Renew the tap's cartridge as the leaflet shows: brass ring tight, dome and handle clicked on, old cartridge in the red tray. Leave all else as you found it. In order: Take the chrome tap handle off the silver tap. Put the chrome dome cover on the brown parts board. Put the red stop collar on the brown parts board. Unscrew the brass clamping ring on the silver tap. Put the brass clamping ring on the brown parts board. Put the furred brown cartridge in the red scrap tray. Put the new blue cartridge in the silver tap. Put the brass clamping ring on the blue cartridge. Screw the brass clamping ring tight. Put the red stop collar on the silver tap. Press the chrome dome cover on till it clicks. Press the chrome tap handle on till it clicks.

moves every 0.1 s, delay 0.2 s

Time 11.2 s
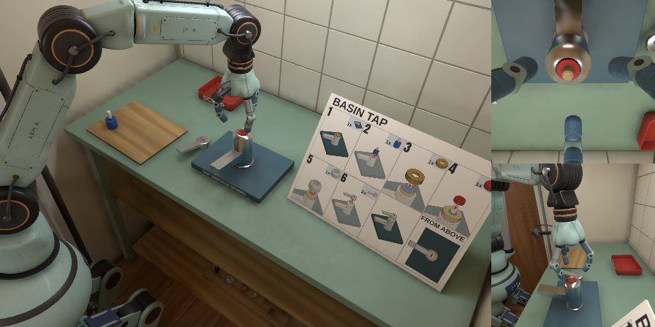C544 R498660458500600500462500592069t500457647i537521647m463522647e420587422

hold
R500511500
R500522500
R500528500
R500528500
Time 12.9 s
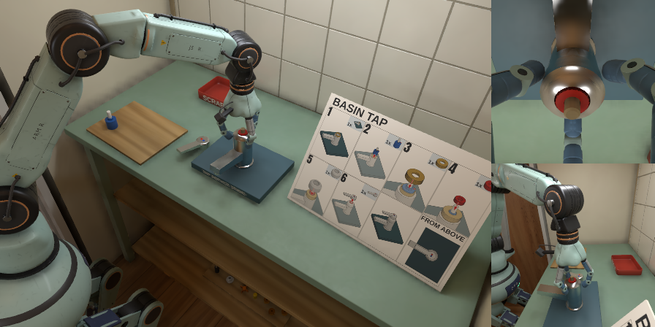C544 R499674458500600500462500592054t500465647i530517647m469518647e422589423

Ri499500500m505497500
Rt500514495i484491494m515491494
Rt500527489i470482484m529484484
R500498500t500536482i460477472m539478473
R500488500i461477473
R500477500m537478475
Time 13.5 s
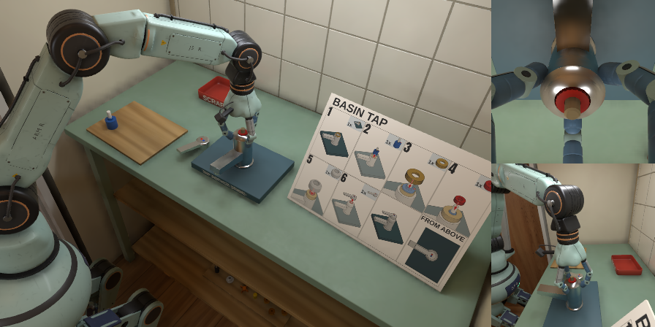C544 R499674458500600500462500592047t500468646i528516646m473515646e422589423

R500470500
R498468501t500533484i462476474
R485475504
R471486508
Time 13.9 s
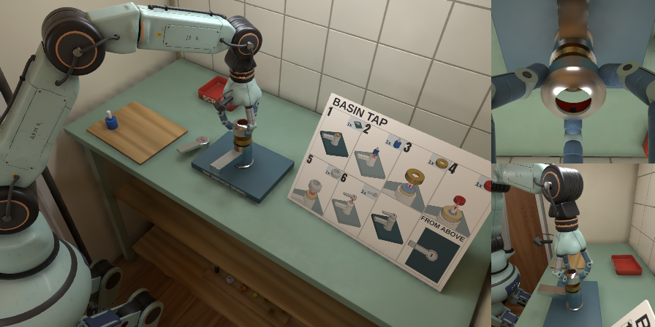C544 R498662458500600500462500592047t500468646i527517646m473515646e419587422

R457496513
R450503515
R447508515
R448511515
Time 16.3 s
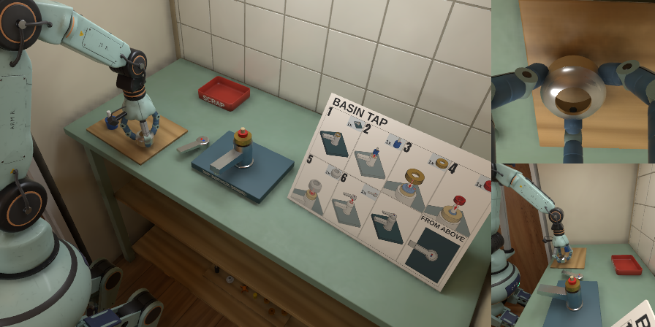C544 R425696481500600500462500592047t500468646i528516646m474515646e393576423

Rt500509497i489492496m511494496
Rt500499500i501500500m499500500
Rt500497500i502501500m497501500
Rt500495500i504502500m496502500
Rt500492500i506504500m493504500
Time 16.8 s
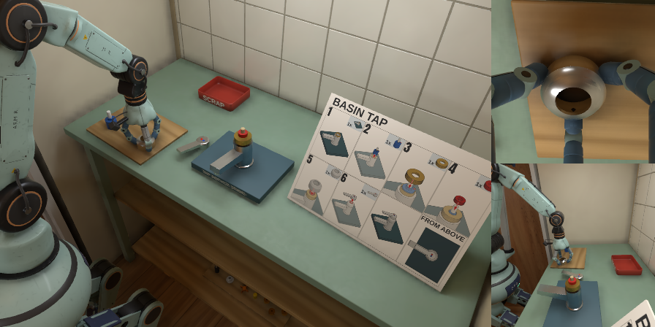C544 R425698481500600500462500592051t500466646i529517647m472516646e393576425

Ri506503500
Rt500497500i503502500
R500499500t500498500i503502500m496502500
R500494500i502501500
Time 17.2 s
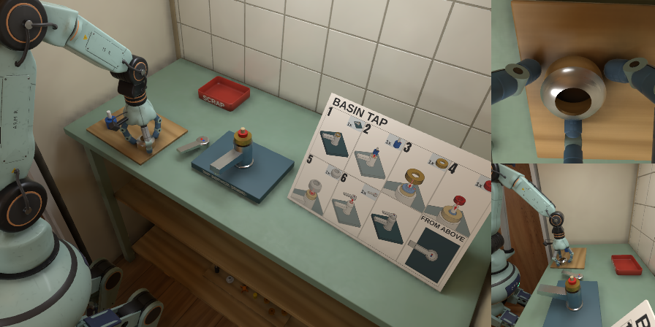C544 R425698481500600500462500592065t500459646i535520647m466520646e393576425

R500487500
R500478500
R502471500t500505500i495497500m505497500
R511464497t500511500i490494500m510494500
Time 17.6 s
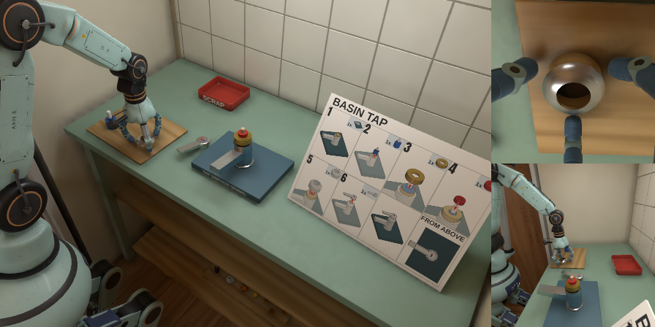C544 R425694480500600500462500592069t500458646i537521646m463521646e392575421

R523461493t500511500i490494500m510494500
R534465490t500501500i499499500m501499500
R541471488t500508498i488493497m511494497
R546475487t500504500i496498500m504498500
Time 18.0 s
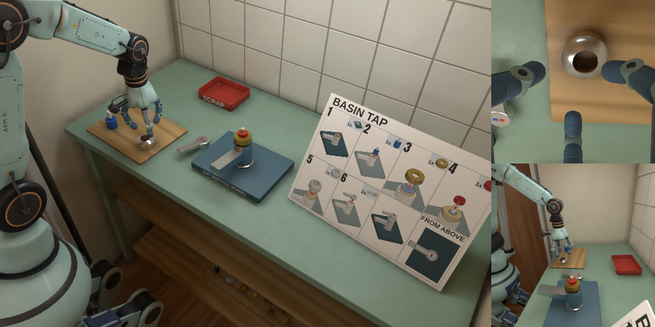C544 R432678478500600501462499592049t500468646i528516647m472516646e389572415

R548478487t500511497i486492495m514492495
R549481486t500500501i501501501m499500501
R549483486t500508498i489494496m511494496
R550485485t500497502i506503503m495503503
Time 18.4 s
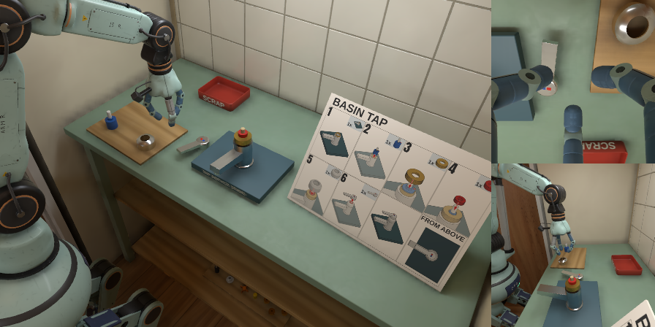C544 R452667472499600501462499592032t500474645i520511644m480512644e394574417

R551486485
R550489486499500499500
R551491486m496502501
R550494486i501501500
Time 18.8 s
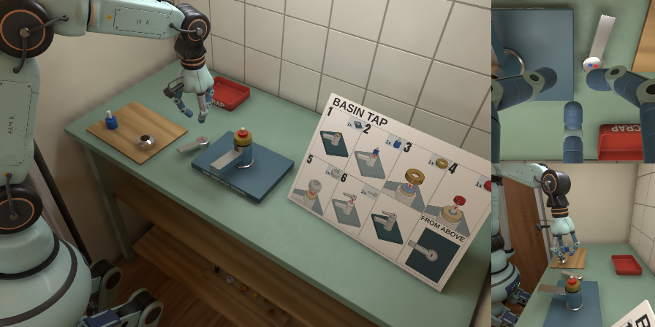C544 R474660466499600501462499592036t500473646i523513646m478513646e405578420

R546498486
R535503489
R523507494
R510506498
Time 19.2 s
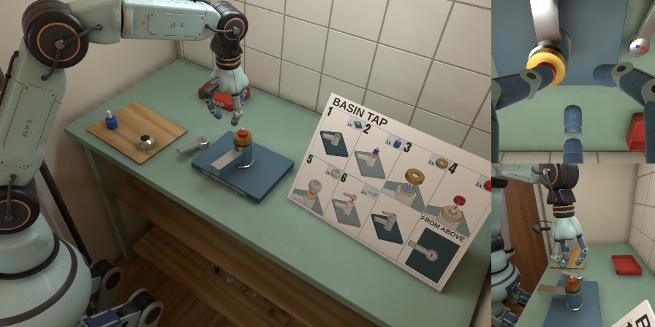C544 R495658459499600500461500592040t500472646i524514647m475514647e418586422

R503502499
hold
hold
R499507500
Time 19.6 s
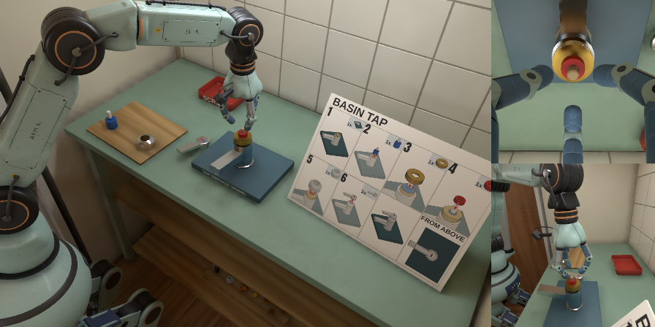C544 R499660458500600500461500592040t500472646i525514647m475514647e420587422

R499514500
R500518500
R500519500
R500515500
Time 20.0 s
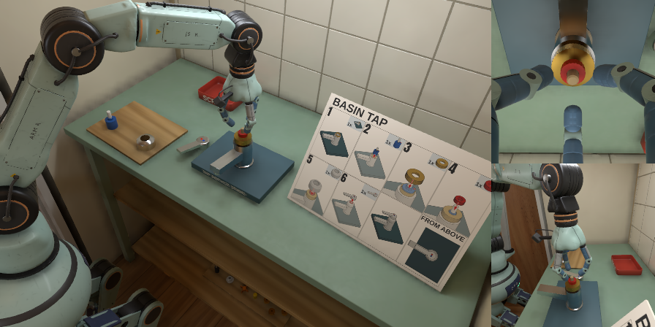C544 R498664458500600500462500592041t500472646i525514647m475514647e420587423

R500508500
hold
hold
Rt500505500i496498500m504498500
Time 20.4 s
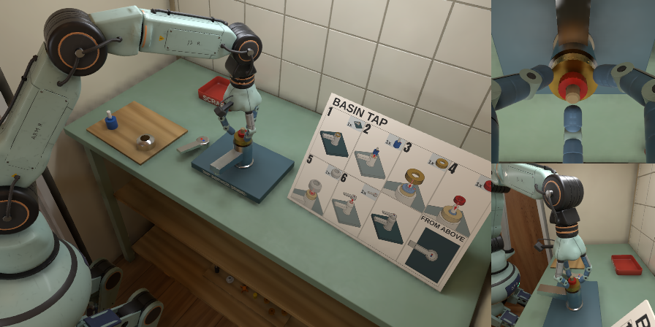C544 R499670458500600500462500592041t500472646i525514647m475514647e421588423

hold
Ri496498500m504498500
Rt500505500i496497500m504498500
Rt500505500i496497500m504498500
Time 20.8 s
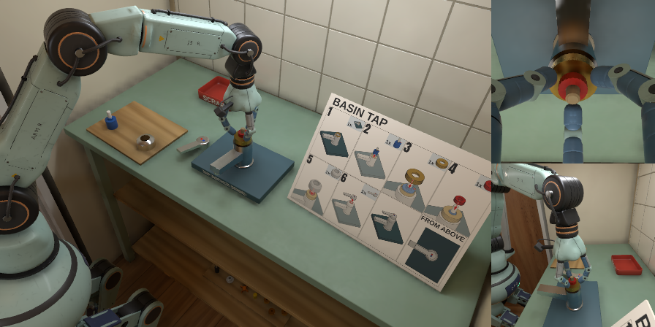C544 R499670458500600500462500592033t500477646i521512647m479512647e421588423

Ri496497500m504498500
Rt500505500i495498500m504497500
Rt500502500i495498500m504497500
Rt500499500i499500500m504497500
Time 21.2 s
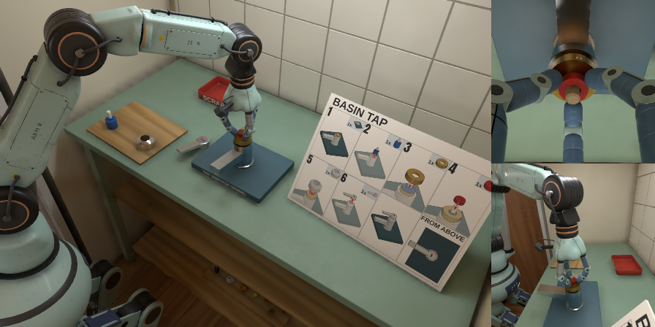C544 R499670458500600500462500592023t500481647i517510647m483510647e421588423

Rt500504498i495497497m505498497
Rt500510495i488493493m511494493
Rt500513494i486492492m513493492
hold
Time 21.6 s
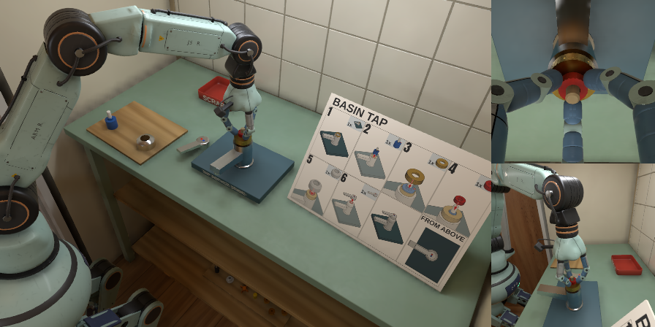C544 R499670458500600500462500592021t500482646i516509646m484509646e421588423

Rt500511496
hold
Rt500510496
hold
R500499501
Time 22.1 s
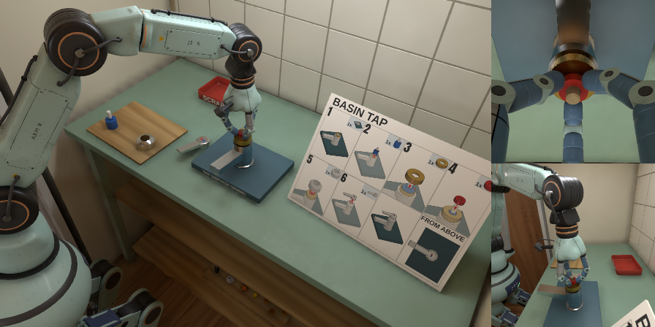C544 R499670458500600500462500592019t500483646i516509646m484509646e421588423

R500494501
R500487501
R500480500t500511495i486493493m513492493
R498478501t500513494i484492492m515491492
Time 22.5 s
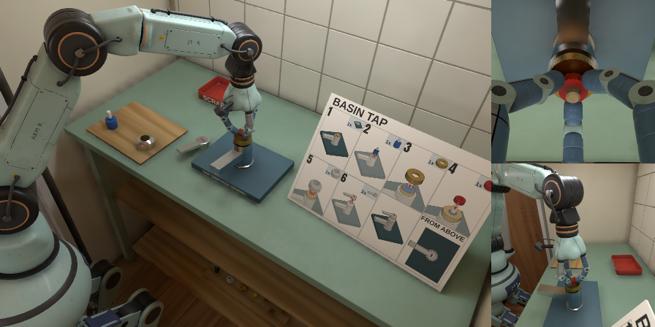C544 R499668458500600500462500592019t500483646i516508646m484509646e420588423

R489481508t500511495i486493493m513492493
R478488516i487493494m512492494
R468496523
R462504527
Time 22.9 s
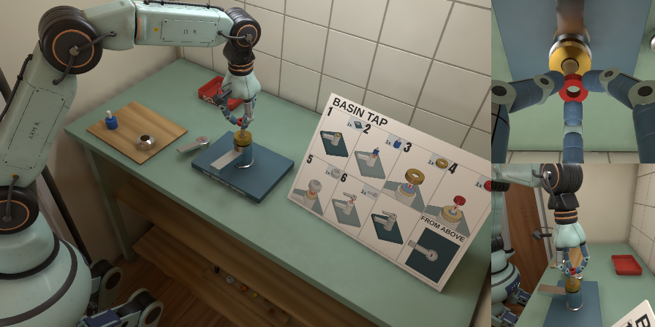C544 R495659460500600500462500592019t500483646i515509646m484509646e416585423

R458509530
R459511530i487492493m514492493
R460513529t500513494i485491492m516491492
R460515528t500514493i483490490m518490490
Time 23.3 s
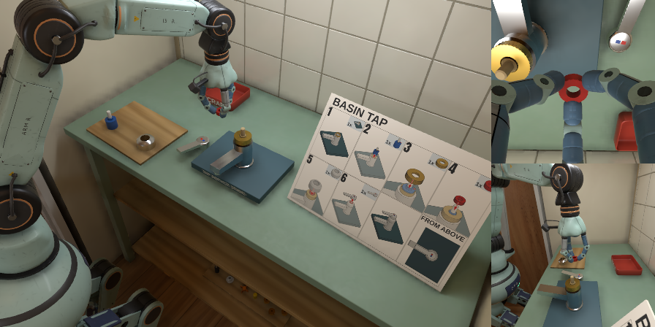C544 R479662473501600500462501592019t500483646i515509646m484509646e407581424

R461518528t500515492m518489489
R461520528
R462522527t500514493i482490490
R464525526501500501500
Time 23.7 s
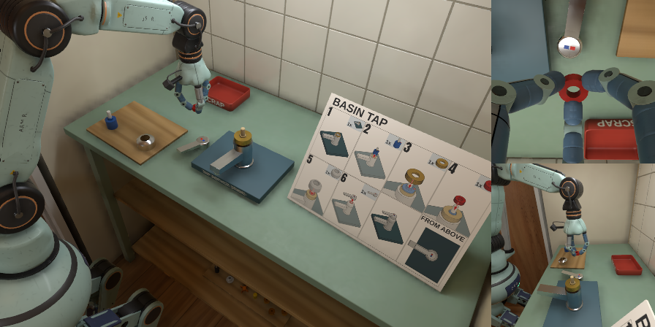C544 R462669485501600499462501592019t500484646i515509646m484509646e402580427

R468528523
R473530519
R483527512
R492521506
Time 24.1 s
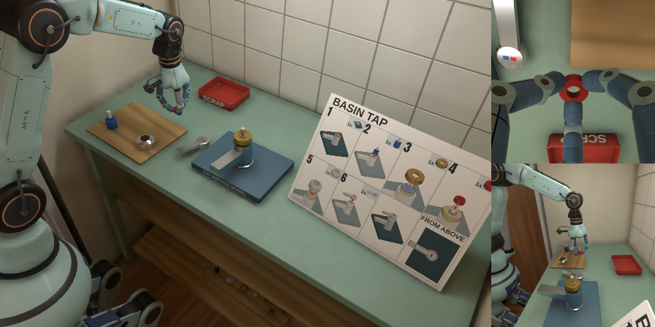C544 R447680496500600499462501592019t500484646i515509646m484509646e401582432

R497511502t500512494i485491491m516490491
Rt500509496i488493494m513492494
Rm513492493
hold
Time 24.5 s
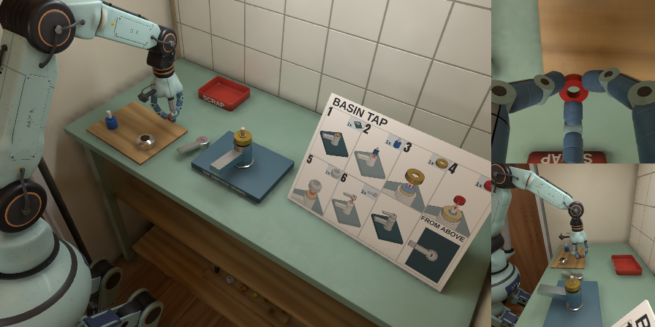C544 R443688499500600500462500592019t500483646i515509646m484509646e401583435

R501501500
R501508500
R500516500
R500521500
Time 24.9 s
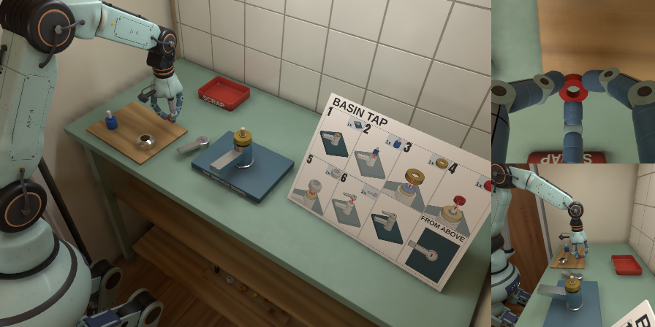C544 R444688499500600500462500592019t500483646i515509646m484509646e402584435

R500522500
R500516499
R500508499t500508497i490495496m510494495
R500503500t500503499i497498499m503498499
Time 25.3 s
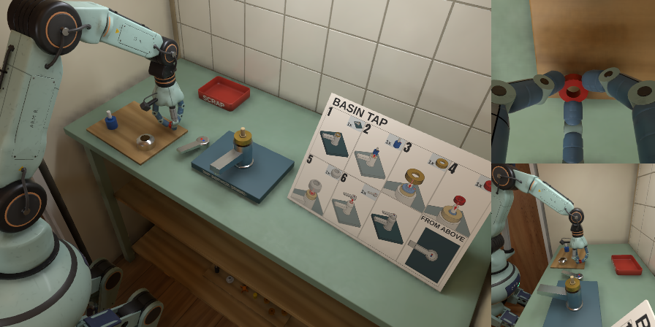C544 R444697499500600500462500592019t500483646i515509646m484509646e404586438

Rt500499500i501500500m499501500
Rt500497500i503502500m497502500
Rt500495500i504503500m496502500
Rt500492500i507504500m494504500
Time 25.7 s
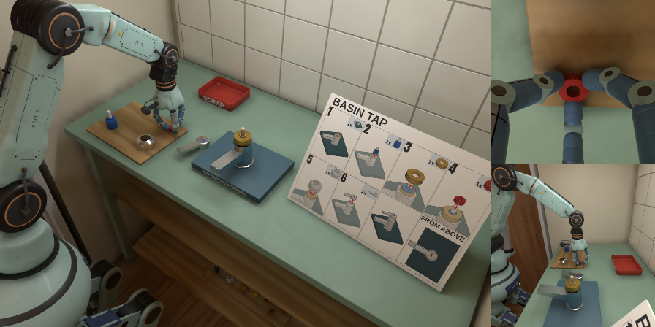C544 R444698499500600500462500592022t500481647i516509647m483510647e404587438

Rt500494500i507504500m496502500
Rt500496500i506504500
R500499500t500496500i507504500m497502500
R500493500t500497500
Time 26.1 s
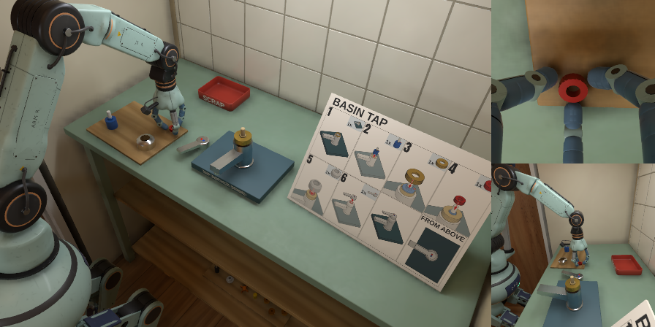C544 R444698499500600500462500592035t500474647i522513646m478513647e404587438

R500485500t500498500i501501500m498501500
R500477500i498499500
R500472500500502500500t500493500i503502500m494503500
R502474498500515500500t500489500i508504500m490506500
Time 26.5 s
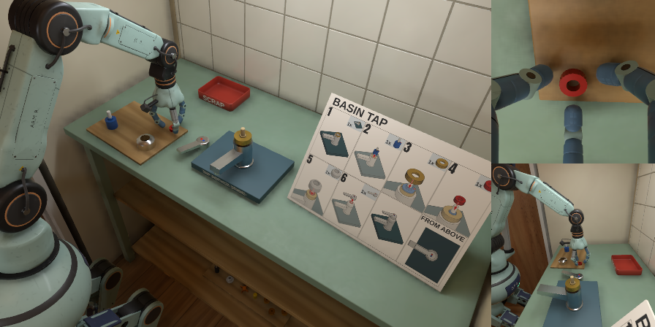C544 R444694499500600500462500592043t500471647i527516646m476514647e402585436

R505476496500530500500
R511477492500543500500
R516477489500550500500m498501500
R520478486500554500500
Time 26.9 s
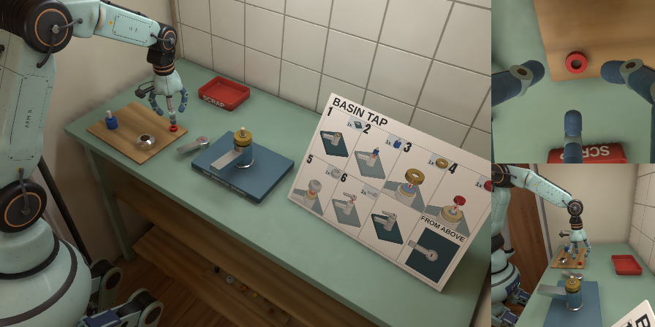C544 R445682497500600500492500600061t500461647i533519646m467519647e401582432

R522481485500554500500
R524482484500555500500
R524484483501554500500
R524485482501554500500
